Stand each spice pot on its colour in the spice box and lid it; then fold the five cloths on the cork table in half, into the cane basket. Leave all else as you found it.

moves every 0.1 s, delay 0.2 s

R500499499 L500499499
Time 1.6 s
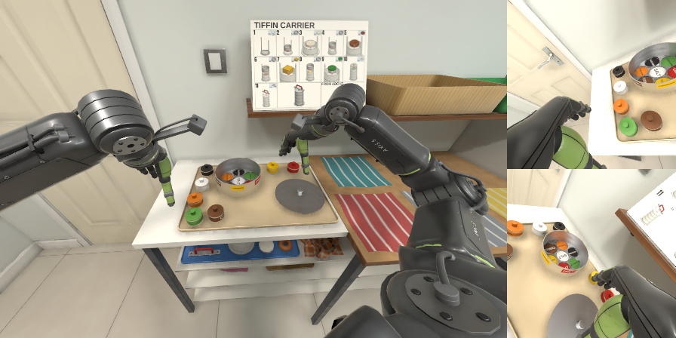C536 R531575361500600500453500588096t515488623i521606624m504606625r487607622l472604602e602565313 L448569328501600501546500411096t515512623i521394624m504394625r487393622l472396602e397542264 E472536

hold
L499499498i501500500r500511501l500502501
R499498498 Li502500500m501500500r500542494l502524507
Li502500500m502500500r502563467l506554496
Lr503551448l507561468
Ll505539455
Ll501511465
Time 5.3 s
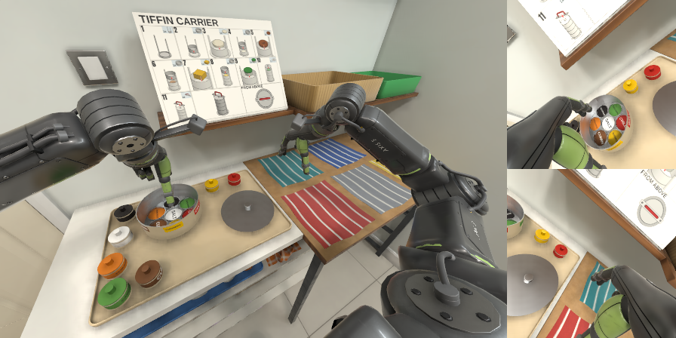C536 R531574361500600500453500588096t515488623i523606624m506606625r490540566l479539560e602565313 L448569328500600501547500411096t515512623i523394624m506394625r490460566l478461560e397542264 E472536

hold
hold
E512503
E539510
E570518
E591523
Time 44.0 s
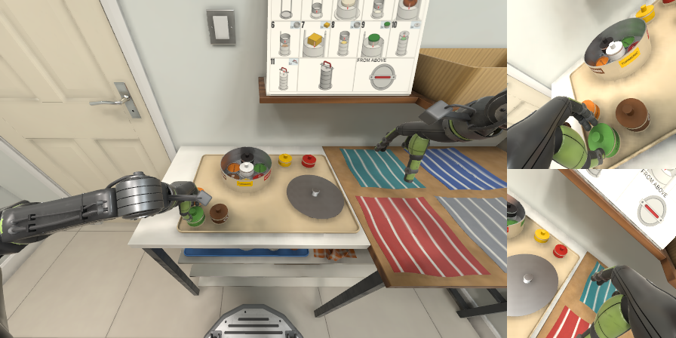C543 R589571332500600500499500600096t515488623i523606624m506606625r490540566l479539560e630563257 L454609321500600500500500400035t514478625i524428625m507428626r490460566l478461560e380570276 E500543

hold
hold
Lt501497500i500503500m500504500
Lt501494500i500505500m500506500
Li500505500m500506500
Lt500495500i500505500m500506500
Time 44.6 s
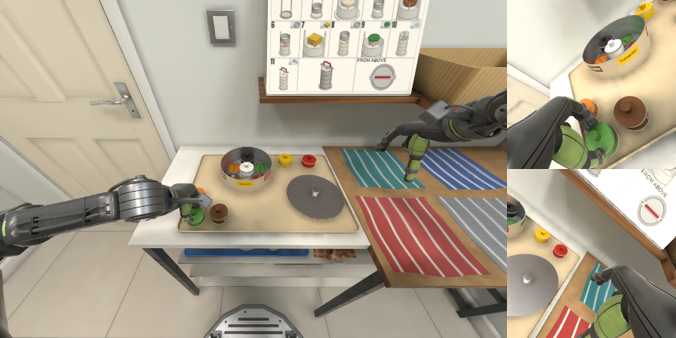C543 R589571332500600500499500600096t515488623i523606624m506606625r490540566l479539560e630563257 L454610321500600500500500400032t515477625i524429625m507430626r490460566l478461560e380570276 E500543

Lt500495500i500505500m500506500
Lt500495500i500505500m500506500
Lt500495500i500505500m500507499
Lt500495500i500505500m500507499
Lt499500500i500506500m500502499
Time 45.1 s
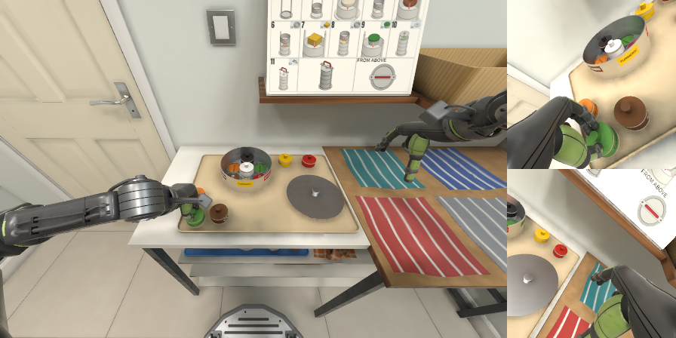C543 R589572332500600500499500600096t515488623i523606624m506606625r490540566l479539560e630563257 L454610321500600500500500400015t516469625i524437626m507440626r490460566l478461560e380570276 E500543

Li500506500
Lt500497499i500502500m499502499
Lt501491498i499501499m499504499l501500499
Lt501486496i499503498m499506498r500500497l501500497
hold
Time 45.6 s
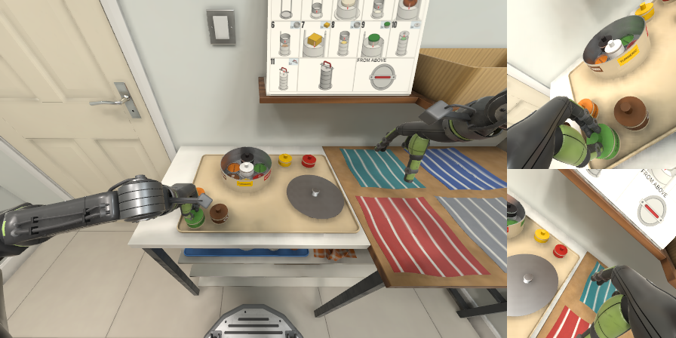C543 R589572332500600500499500600096t515488623i523606624m506606625r490540566l479539560e630563257 L454610321500600500500500400011t515469625i524443626m506442625r490460566l478461560e380570276 E500543

Lt501489497i499505498l501500497
Lt500490497r500500497l501499497
hold
hold
L500494500r499500497l500500498
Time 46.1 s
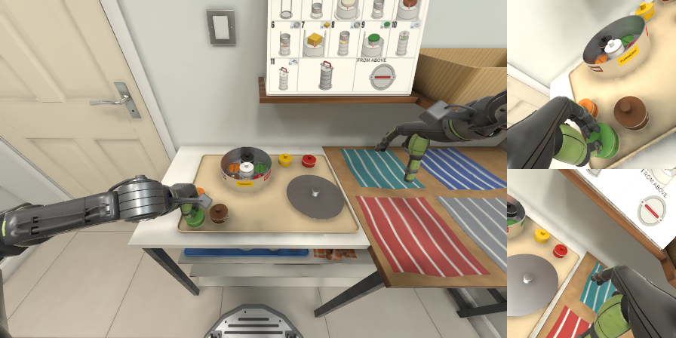C543 R589571332500600500499500600096t515488623i523606624m506606625r490540566l479539560e630563257 L454610321500600500500500400009t515466624i524442625m506443626r491460561l480460555e380570276 E500543

L500486500
L499481500
L499479499r500499498l500499498
L500478499t500488496i499506498m500506497
L500479499t501487496i499507498m500507497l500499499
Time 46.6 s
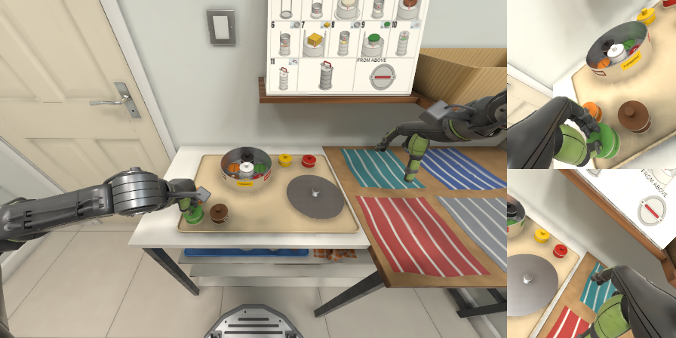C543 R589572332500600500499500600096t515488623i523606624m506606625r490540566l479539560e630563257 L454603321500600500500500400009t515466624i524442625m506443626r490460558l479460552e380568277 E500543

L500479500t501486496r500499499l500499499e502487505
L499478500
L501480502r500499499
L505483505r500499499
L510489510500499500500
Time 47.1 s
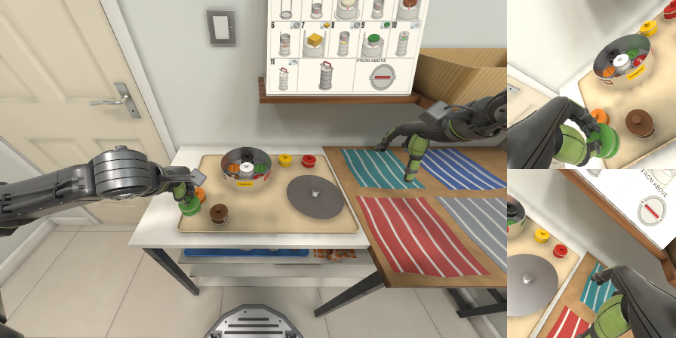C543 R589572332500600500499500600096t515488623i523606624m506606625r490540566l479539560e630563257 L455592322500600500500500400009t515466624i524442626m506443626r490458556l478458551e381562280 E500543

L514495515500498500500
L517498517500497500500
L518499518
L519499519500498500500
L519499520501497500500
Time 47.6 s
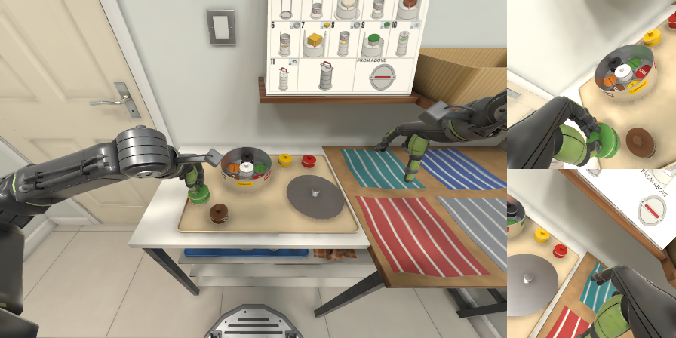C543 R589572332500600500499500600096t515488623i523606624m506606625r490540566l479539560e630563257 L464589331499600500504500400009t515466624i524442626m506443626r490458556l478458551e391562290 E500543

L520499520501497500500
L520499520501497500500
L520499520
L520499520500498499500
L520499521500497499500e525494514
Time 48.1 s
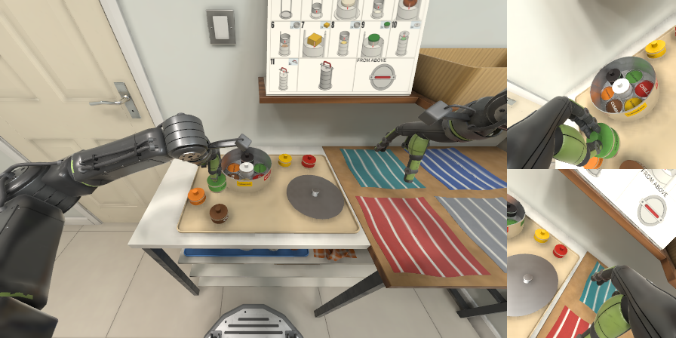C543 R589572332500600500499500600096t515488623i523606624m506606625r490540566l479539560e630563257 L474589341499600500508500400009t515466624i524442626m506443626r490458556l478458551e403562300 E500543

L520499521501497500500
L520498521501497500500
L520498520501497500500
L520499520501497500500
L520499520
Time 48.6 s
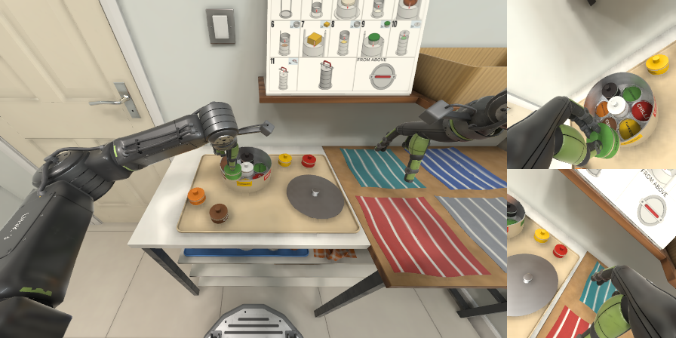C543 R589571332500600500499500600096t515488623i523606624m506606625r490540566l479539560e630563257 L486589353499600500514500401009t515466624i524442626m506443626r490458556l478458551e417559307 E500543

L518500519500497499500t500487496i498508497r499499500
L517502519501496499500
L516504518501496500500
L516505517501495500500
L515506517501495500500
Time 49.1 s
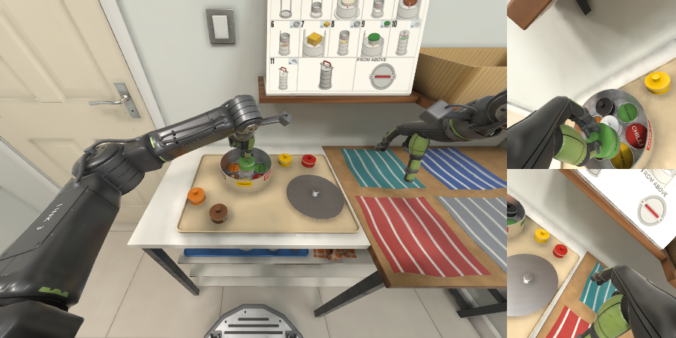C543 R589571332500600500499500600096t515488623i523606624m506606625r490540566l479539560e630563257 L496590364500600500520500402009t515466625i523442625m506443626r490457556l478458551e431559311 E500543

L514507517500495500500
L512507516500495500500
L511506515501495500500
L509507515501495499500
L506508515501495499500
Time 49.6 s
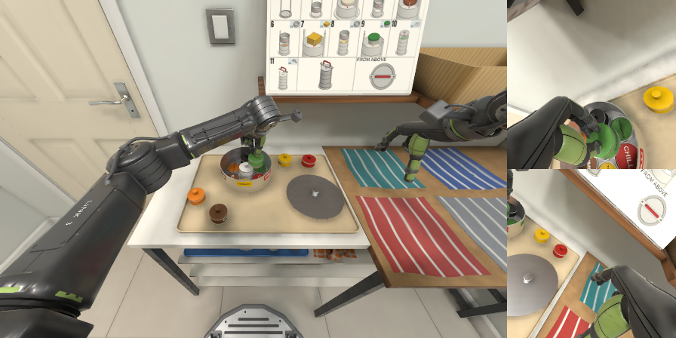C543 R589571332500600500499500600096t515488623i523606624m506606625r490540566l479539560e630563257 L504595374499600500530500405009t515466625i523442625m506443626r490457556l478458551e445559312 E500543

L503509513501495500500e517497499
L501511510500496500500e513494499
L499513507501497500500e507496499
L499515503e504496500
L499511501
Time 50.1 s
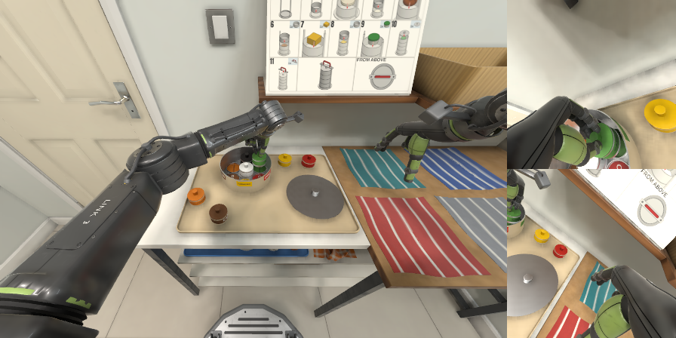C543 R589572332500600500499500600096t515488623i523606624m506606625r490540566l479539560e630563257 L506601381500600500537500407009t515466625i523442625m506443626r490457556l478458551e452558312 E500543

hold
hold
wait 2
L499499499
L499501499
L500502499
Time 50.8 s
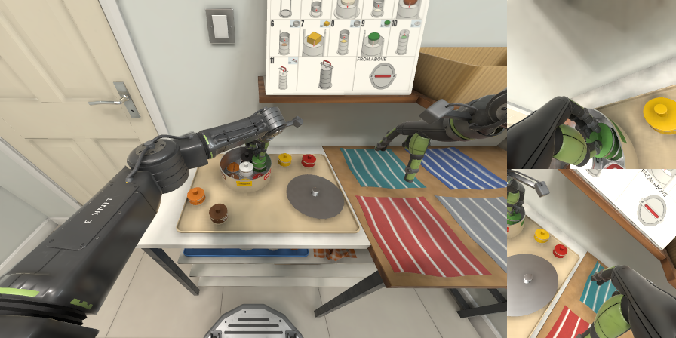C543 R589571332500600500499500600096t515488623i523606624m506606625r490540566l479539560e630563257 L506604382500600500538501407009t515466625i523442625m506443626r490457556l478458551e453557312 E500543

L500503499
L500503498
L500503498
L500503499
L499503499
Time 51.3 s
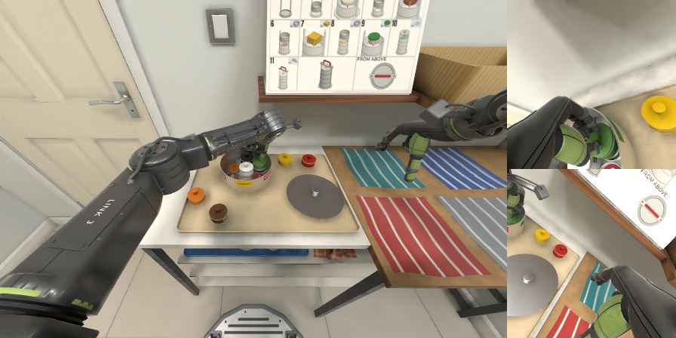C543 R589571332500600500499500600096t515488623i523606624m506606625r490540566l479539560e630563257 L506606381500600500538501407009t515466625i523442625m506443626r490457556l478458551e453559312 E500543

L499503499
L499503499
L499503499
L499503499
L499499499
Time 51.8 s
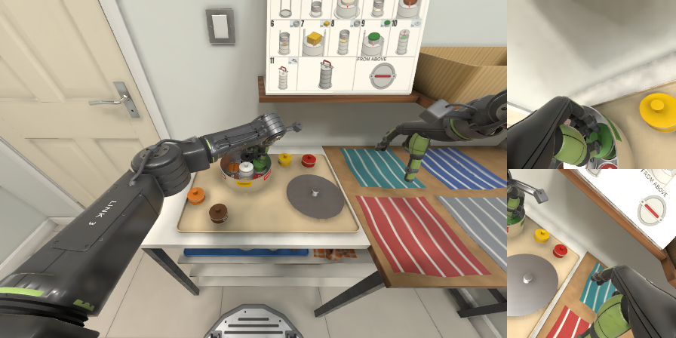C543 R589571332500600500499500600096t515488623i523606624m506606625r490540566l479539560e630563257 L507609382500600501538501407009t515466625i523442625m506443626r490457556l478458551e453560312 E500543

hold
hold
hold
hold
hold
Lt501487496
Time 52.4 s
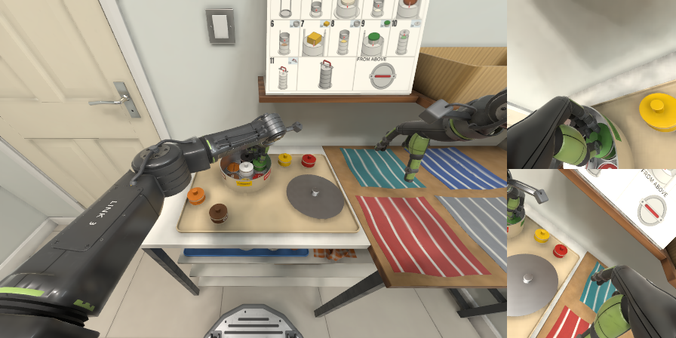C543 R589571332500600500499500600096t515488623i523606624m506606625r490540566l479539560e630563257 L507608382500600500538501407009t515466625i523442625m506443626r490457556l478458551e453560312 E500543

L498499499t501494499i499504499m500503499
Lt500501500i500499500m500499500
Lt500502500i500498500m500497500
Lt500504500i500496500m500496500
Lt500508500i500491500m500490500r500501502l500501502
Lr501503504l500501503
Lt500503500m500494500r500502506l501502506
